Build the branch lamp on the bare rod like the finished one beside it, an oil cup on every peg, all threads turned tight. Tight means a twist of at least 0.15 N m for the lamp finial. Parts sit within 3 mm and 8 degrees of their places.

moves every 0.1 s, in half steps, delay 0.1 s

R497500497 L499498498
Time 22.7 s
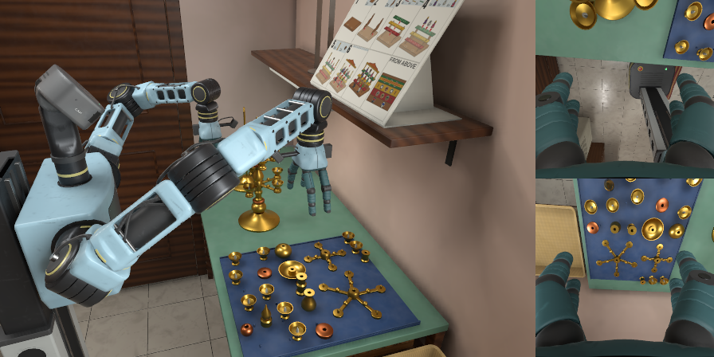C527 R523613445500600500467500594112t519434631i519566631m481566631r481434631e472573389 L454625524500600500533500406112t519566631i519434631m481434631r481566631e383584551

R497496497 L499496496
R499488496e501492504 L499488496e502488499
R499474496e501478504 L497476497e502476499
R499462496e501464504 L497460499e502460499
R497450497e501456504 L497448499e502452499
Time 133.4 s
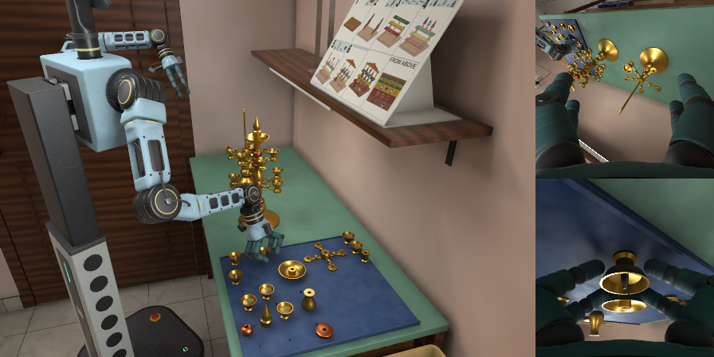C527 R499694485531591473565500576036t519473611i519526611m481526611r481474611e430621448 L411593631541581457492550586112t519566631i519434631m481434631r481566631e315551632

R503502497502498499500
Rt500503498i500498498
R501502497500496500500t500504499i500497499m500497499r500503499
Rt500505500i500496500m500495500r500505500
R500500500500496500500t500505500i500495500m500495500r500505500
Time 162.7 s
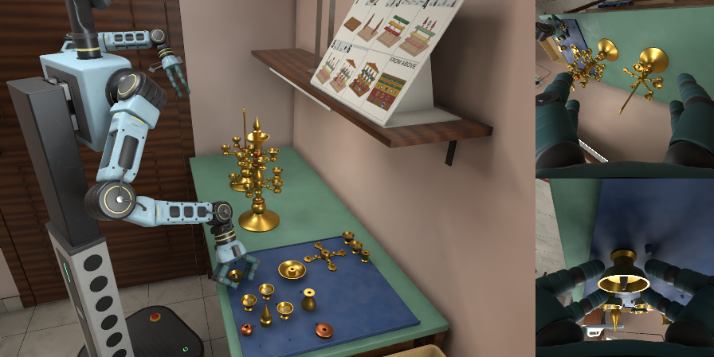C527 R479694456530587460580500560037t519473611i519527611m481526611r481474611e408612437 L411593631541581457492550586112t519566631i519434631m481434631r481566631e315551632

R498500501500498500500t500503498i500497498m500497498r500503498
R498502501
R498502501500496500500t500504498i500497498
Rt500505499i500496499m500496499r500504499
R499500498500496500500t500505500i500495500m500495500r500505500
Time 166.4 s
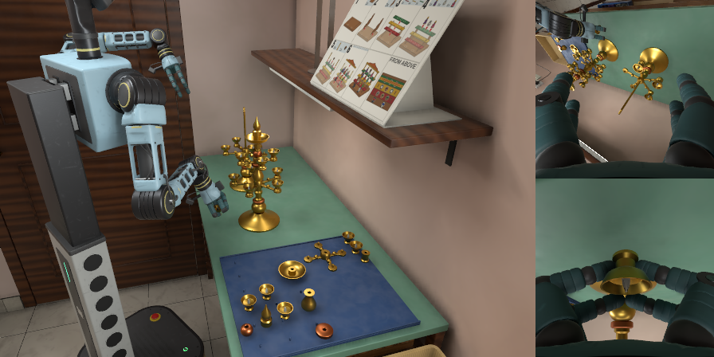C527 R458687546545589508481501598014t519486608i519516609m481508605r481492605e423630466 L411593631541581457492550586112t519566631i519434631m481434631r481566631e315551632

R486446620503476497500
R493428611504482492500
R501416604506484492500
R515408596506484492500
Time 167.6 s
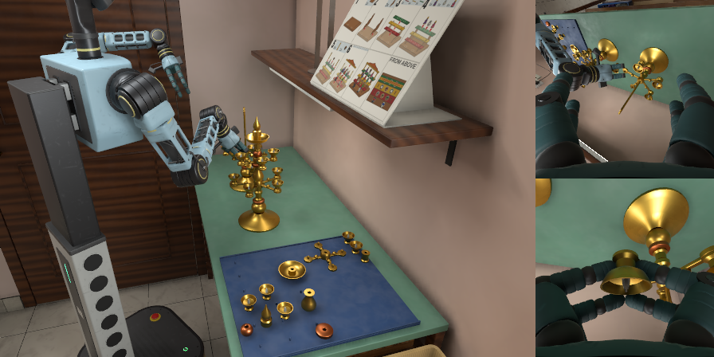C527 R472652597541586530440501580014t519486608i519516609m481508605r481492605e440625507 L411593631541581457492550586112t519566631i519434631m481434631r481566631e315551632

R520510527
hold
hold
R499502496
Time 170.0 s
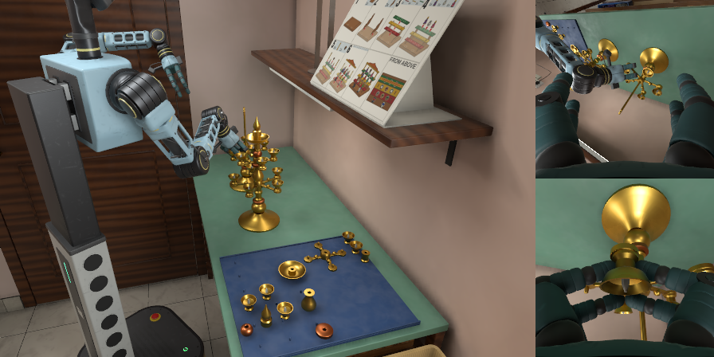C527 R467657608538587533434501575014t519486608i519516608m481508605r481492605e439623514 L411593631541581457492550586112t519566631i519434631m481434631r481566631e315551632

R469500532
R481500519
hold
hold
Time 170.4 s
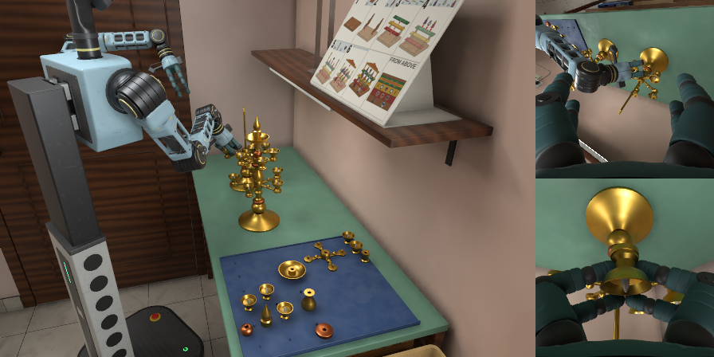C527 R462657613538587533434501575014t519486608i519516608m481508605r481492605e436620519 L411593631541581457492550586112t519566631i519434631m481434631r481566631e315551632

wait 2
Rt500503498i500495497
R501498497500504500500t500501499i500498499
R501498497500506500500t500499500i500501500m500501500r500499500
Rt500497500i500503500m500503500r500497500
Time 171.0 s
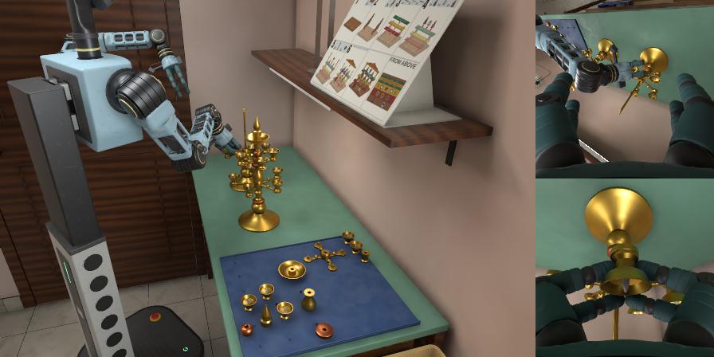C527 R461657614538587532435501576015t519485608i519516609m481508605r481492605e436620520 L411593631541581457492550586112t519566631i519434631m481434631r481566631e315551632

R501498497502506499500t500495500i500505500m500506500r500494500
R500498494502506499500t500486503i500514505m500516505r500484505
R485492482i500511505m500516506r500484506
R468482469t500492502i500507502m500513505r500487505
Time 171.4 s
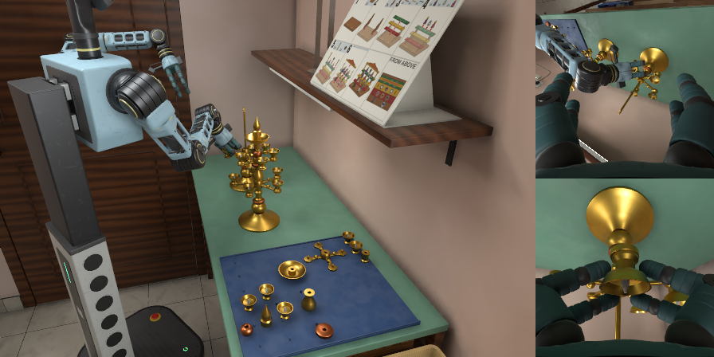C527 R461657613539586531437500578031t519476610i519524611m481516607r481484607e435620520 L411593631541581457492550586112t519566631i519434631m481434631r481566631e315551632

R450472456t500499501i500501500m500508503r500492503
R446462451
R460454448503498497500
R486442448507496491500
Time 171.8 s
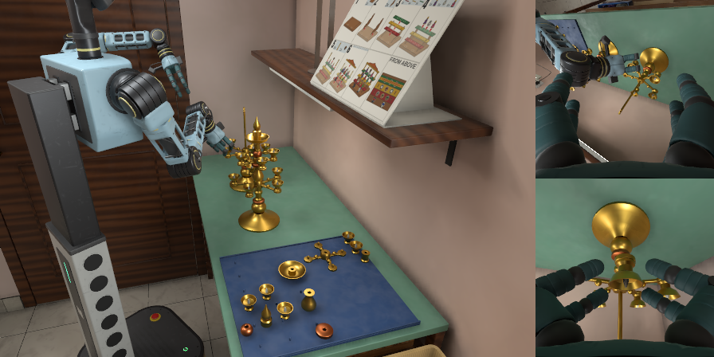C527 R454652607540586532438500578039t519473612i519528612m481527611r481473611e433623516 L411593631541581457492550586112t519566631i519434631m481434631r481566631e315551632

R521428446514492485500
R550414444518490479500
R573406442521488476500
R582400445522486473500
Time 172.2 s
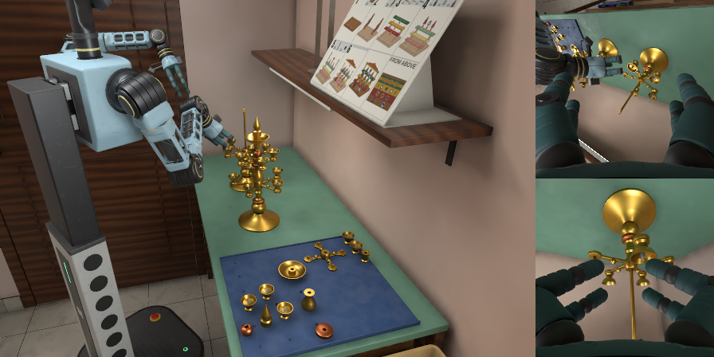C527 R457640598545579541434499575039t519473612i519528612m481527612r481473612e436626507 L411593631541581457492550586112t519566631i519434631m481434631r481566631e315551632

R589400447523486475500
R589400447522486477500
R589400447520484480500
R589398445517482483500e554480443
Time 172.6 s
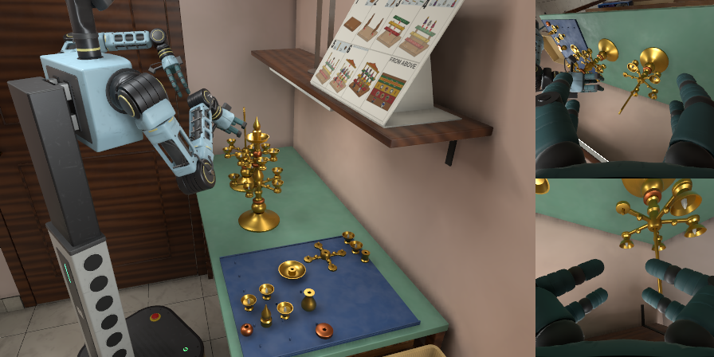C527 R472623590551567554428499569039t519473612i519528612m481527612r481473612e446626496 L411593631541581457492550586112t519566631i519434631m481434631r481566631e315551632

R585396442514480486500e553476447
R584396438511480490500e553472451
R579400431508478493500e555466453
R576404422503478497500e553464453
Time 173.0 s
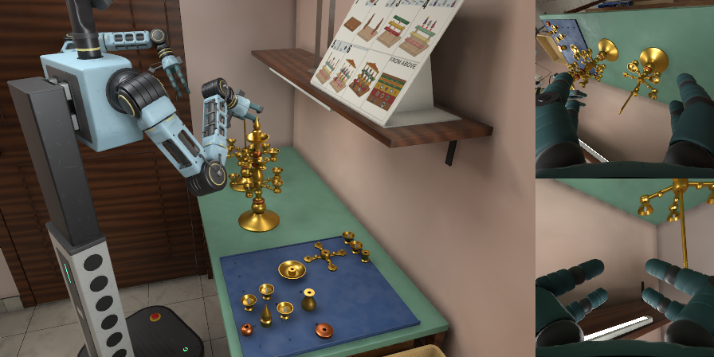C527 R486605580549558565420500560039t519473612i519528612m481527612r481473612e455622486 L411593631541581457492550586112t519566631i519434631m481434631r481566631e315551632

R572414410499476498500e546462450
R565424398498474501500e537466444
R559446385496476501500e519474434
R553470375494478502500e500484430
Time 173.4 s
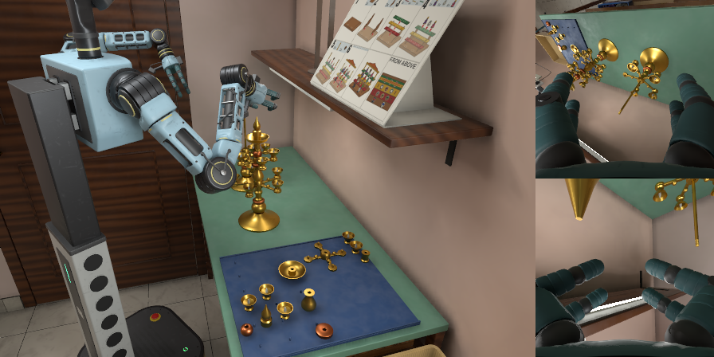C527 R498591565539558572412500547039t519473612i519528612m481527612r481473612e463616477 L411593631541581457492550586112t519566631i519434631m481434631r481566631e315551632

R546500369492484503500e477498430
R538526368491490503500e459510434
R531550372491498505500
R525568379491504505500
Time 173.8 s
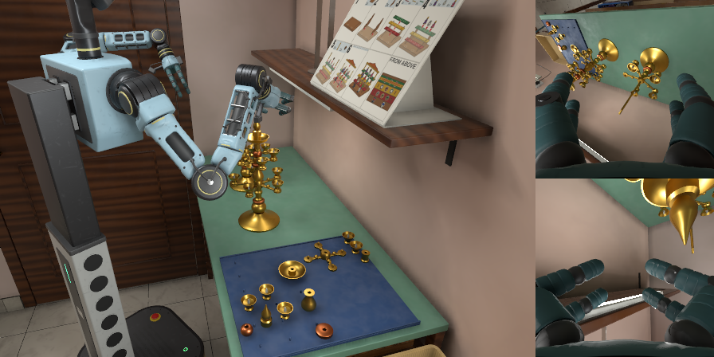C527 R506591543531561573408500538039t519473612i519528612m481527612r481473612e460615465 L411593630541581457492550586112t519566631i519434631m481434631r481566631e315551632

R520582384489510506500
R515590388489514504500
R512596392487516505500
R508600393487518507500e406522476
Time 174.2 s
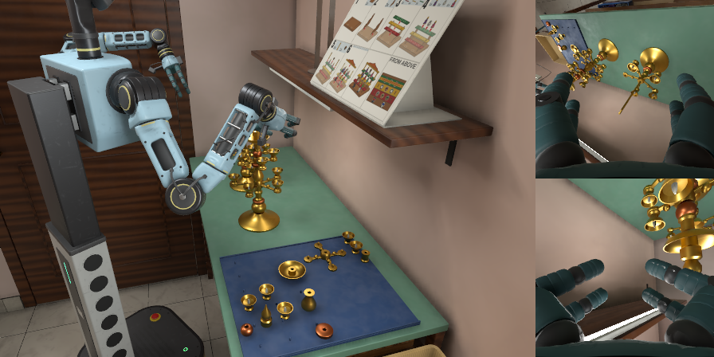C527 R509604524533565569410500543039t519473612i519528612m481527612r481473612e447620456 L411593630541581457492550586112t519566631i519434631m481434631r481566631e315551632

R507602394487520507500
R503604395488520508500
R501604396486520509500
R500602394486520509500
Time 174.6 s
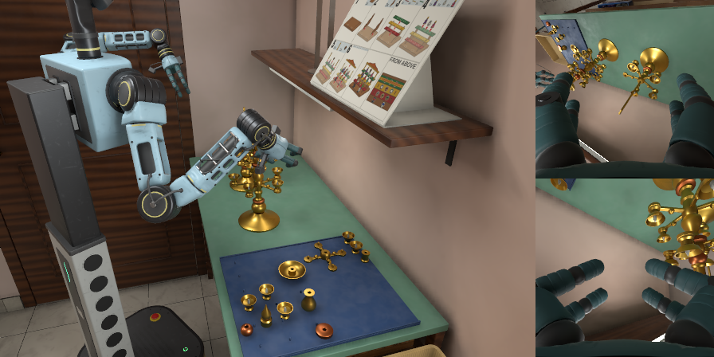C527 R511620506537570561414500552039t519473612i519528612m481527612r481473612e431623453 L411593630541581457492550586112t519566631i519434631m481434631r481566631e315551632

R498598393484520510500
R495596391484520510500
R493594392484518510500e452496492
R493590390484518510500e461496493
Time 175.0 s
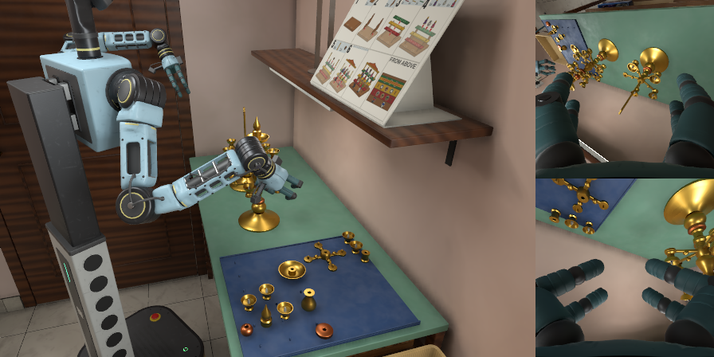C527 R510637488539576551421500561039t519473612i519528612m481527612r481473612e419623450 L411593630541581457492550586112t519566631i519434631m481434631r481566631e315551632

R490586389485518512500e469494492
R489584387486516514500e478490487
R489582385486516514500
R488582383484514514500
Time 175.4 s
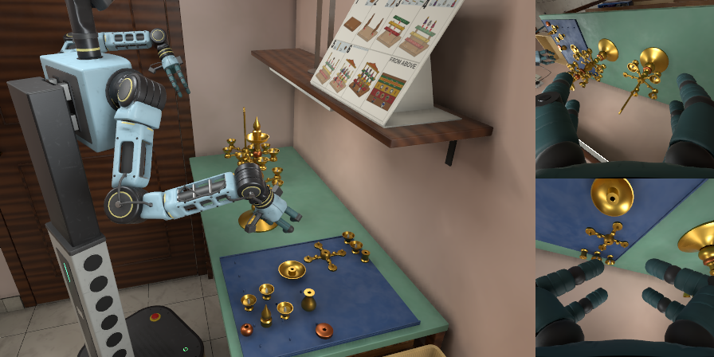C527 R509652469538583541427499568039t519473612i519528612m481527612r481473612e413622448 L411593631541581457492550586112t519566631i519434631m481434631r481566631e315551632

R488580383484514514500
R486578384484514514500
R489578385484514514500
R489578385485514516500
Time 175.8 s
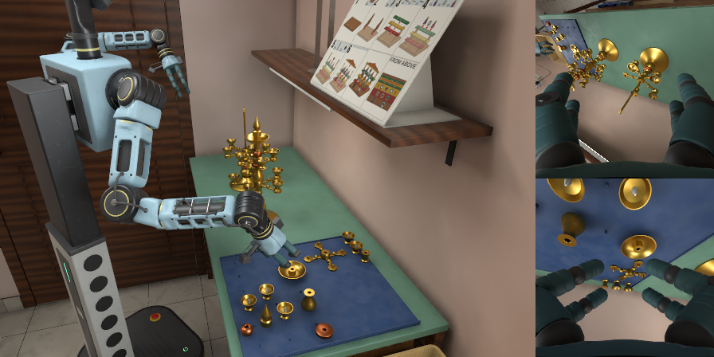C527 R507664451534588533432499573039t519473612i519528612m481527612r481473612e413619445 L411593630541581457492550586112t519566631i519434631m481434631r481566631e315551632

R491578393485512516500
R493574403485512516500
R500564430487508511500
R505550456490506508500
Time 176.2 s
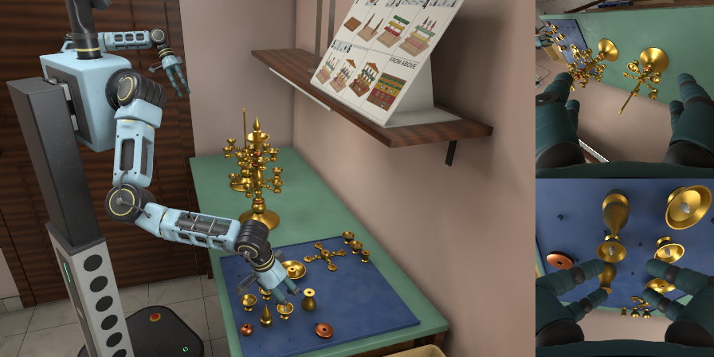C527 R505679431527594522438499578039t519473612i519528612m481527612r481473612e418617442 L411593630541581457492550586112t519566631i519434631m481434631r481566631e315551632

R508530480
R504514492
hold
hold
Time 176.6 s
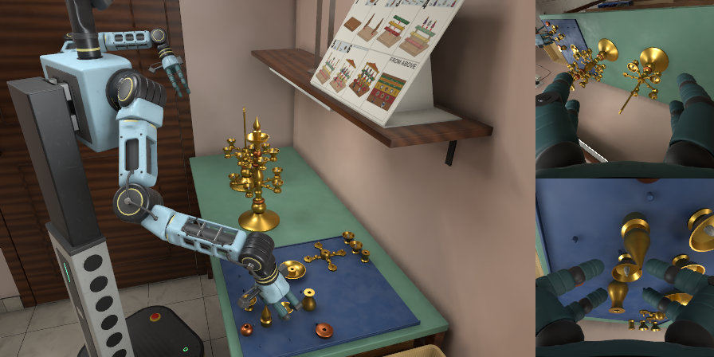C527 R506685427525595519439500579039t519473612i519528612m481527612r481473612e422617441 L411593630541581457492550586112t519566631i519434631m481434631r481566631e315551632

hold
hold
hold
R498498501
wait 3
R505508507
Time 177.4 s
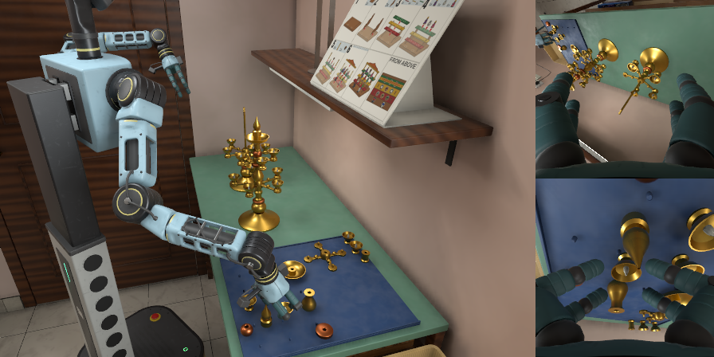C527 R506685427525595519439500579039t519473612i519528612m481527612r481473612e422617441 L411593630541581457492550586112t519566631i519434631m481434631r481566631e315551632

R513518512t500502499i500496499m500496499r500504499e518510515
R522528520t500499500i500499500m500499500r500501500
R528534524t500502499i500497499m500497499r500503499
R528536524t500499500i500501500m500501500r500499500
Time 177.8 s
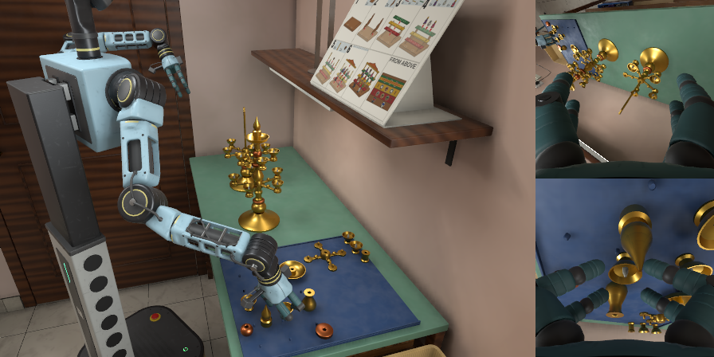C527 R509688429525595519439500579036t519473611i519526612m481525611r481475611e424618443 L411593630541581457492550586112t519566631i519434631m481434631r481566631e315551632

R524534521t500502499i500498499m500498499r500502499
R518526515t500500499i500501500m500501500r500499500
R513520512
Rt500499500i500501500
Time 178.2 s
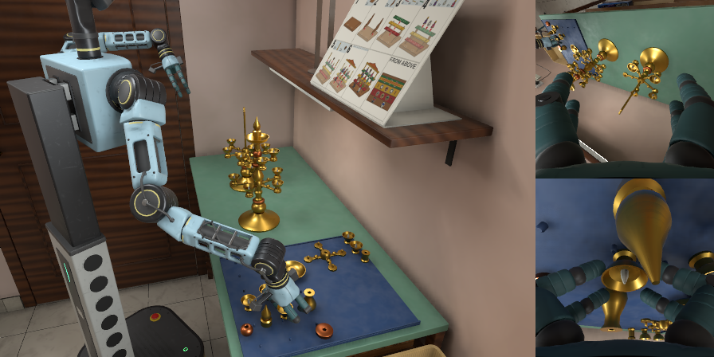C527 R513694433525595519439500579035t519474610i519525611m481525611r481475611e430619446 L411593630541581457492550586112t519566631i519434631m481434631r481566631e315551632

R503504503m500501500r500499500
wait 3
R497500499t500503498i500498498m500498498r500503498
R497500499500498500500
R497502499t500504499i500498498m500497498
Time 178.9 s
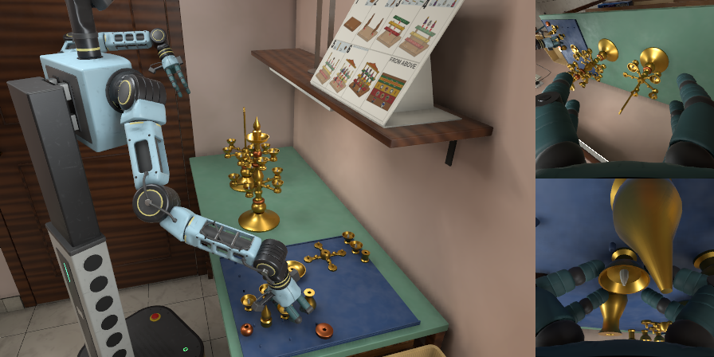C527 R514695433525595519439500579036t519474610i519526611m481526611r481474611e431619446 L411593630541581457492550586112t519566631i519434631m481434631r481566631e315551632

R499500498500496500500t500505500i500497499m500496499r500504499
Rt500505500i500496500m500495500r500505500
R497498499500496500500t500505500i500495500m500495500r500505500
R498500501500496500500t500505500i500495500m500495500r500505500
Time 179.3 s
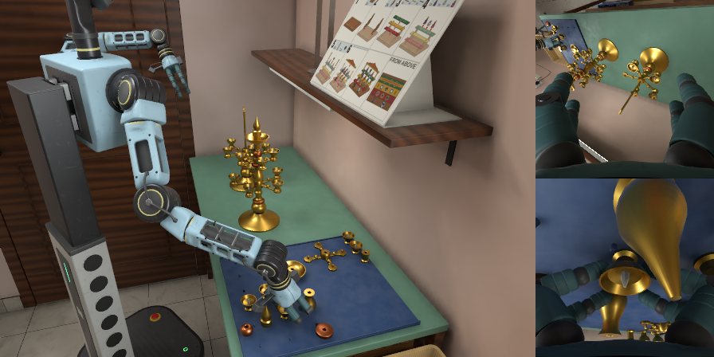C527 R514695433525595519438500578027t519480609i519523609m481522609r481478609e432619446 L411593630541581457492550586112t519566631i519434631m481434631r481566631e315551632

Rt500505500i500495500m500495500r500505500
Rt500505500i500495500m500495500r500505500
R497498499t500500499i500500499m500495500r500505500
Rt500499499m500495500r500505500
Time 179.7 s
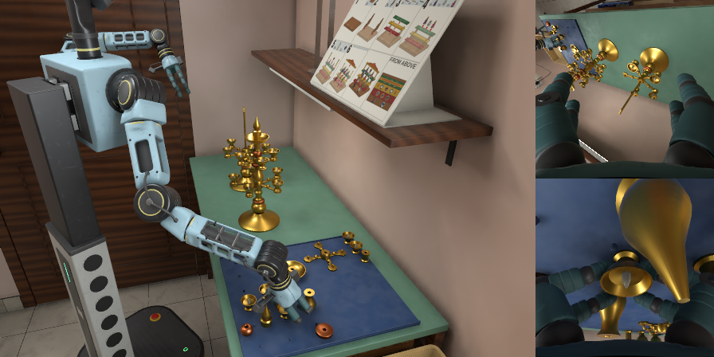C527 R514695433524595519437500577018t519485610i519518610m481516609r481484609e432619446 L411593630541581457492550586112t519566631i519434631m481434631r481566631e315551632

Rm500495500r500505500
Rt500503499i500496498m500499499r500501499
R498496501t500505498i500493497m500498497r500502497
R498476501t500506497i500491496m500497496r500503496
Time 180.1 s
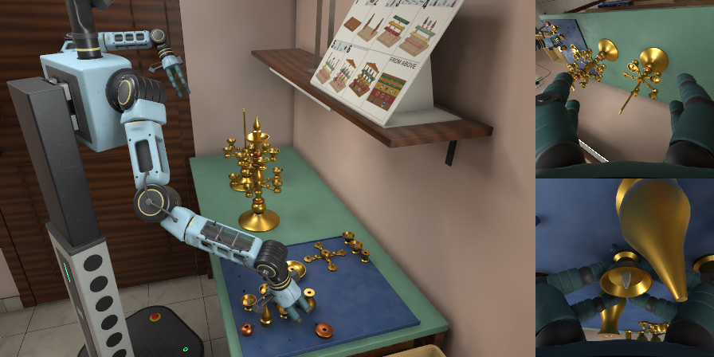C527 R514695433524595519437500577019t519484609i519519609m481511609r481489609e432619446 L411593630541581457492550586112t519566631i519434631m481434631r481566631e315551632

R497450503
R498420518502500499500r500503498
R497400539t500504498i500494497m500499500r500501500
R498392565504498499500t500505498i500493497r500501500
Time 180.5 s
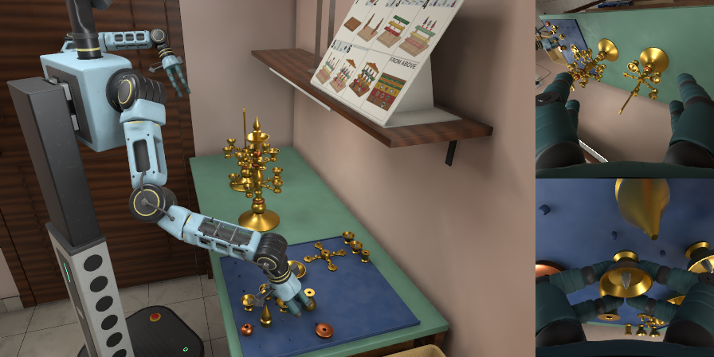C527 R514690434524595519437501577015t519485608i519517609m481509606r481491606e429618444 L411593630541581457492550586112t519566631i519434631m481434631r481566631e315551632

R496392584503498497500e471504502
R495400599505498496500
R494406608507498495500
R496412612509496495500
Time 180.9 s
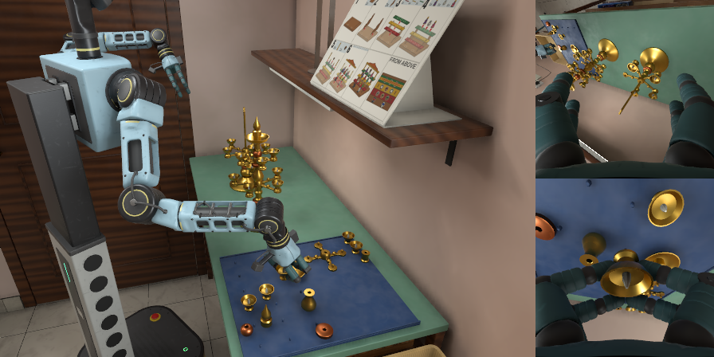C527 R514670447526594520436501577015t519486609i519517609m481509606r481492605e423618444 L411593630541581457492550586112t519566631i519434631m481434631r481566631e315551632

R497416616508494493500
R497418616510494492500
R498420618509492490500
R496418618511490490500e521514524
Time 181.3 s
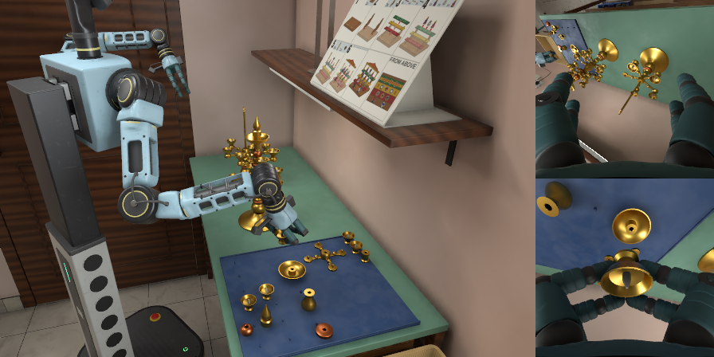C527 R513656466529593524435501576015t519486609i519517609m481509606r481492605e423620446 L411593630541581457492550586112t519566631i519434631m481434631r481566631e315551632

R498416618513488489500e528514526
R497414616515488488500e535514528
R498414613517486488500e541510526
R497412610518484485500e544508527
